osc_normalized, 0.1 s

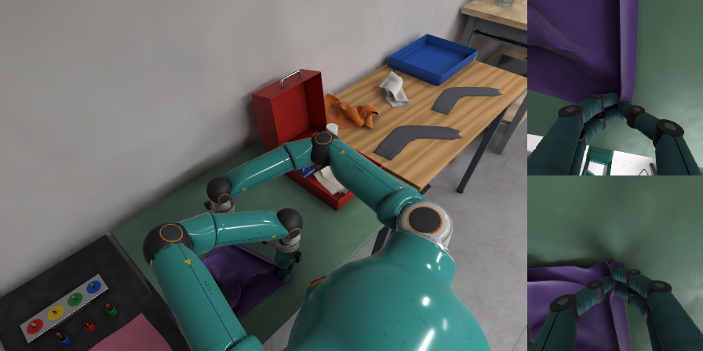R 521 -42 18, 1 -4 -100, 17 -98 4, 0, tips 0 -11 146, 12 4 147, -12 5 147. L 318 -79 17, 0 1 -100, 18 -98 -1, 0, tips 0 12 144, 12 -4 146, -12 -1 145. Base. Camera -43 319 948, 53 -48 -70, -69 -73 -2

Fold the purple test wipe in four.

[0.003, 0.005, 0.044, 0.012, 0.003, 0.001, 1.00, 0.000, 0.000, 0.000, 0.000, 0.000, 0.000, 0.000, 0.000, 0.000, -0.002, 0.004, 0.050, 0.000, 0.000, 0.000, 1.00, 0.000, 0.000, 0.000, 0.000, 0.000, 0.000, 0.000, 0.000, 0.000, 0.000, 0.000, 0.000]
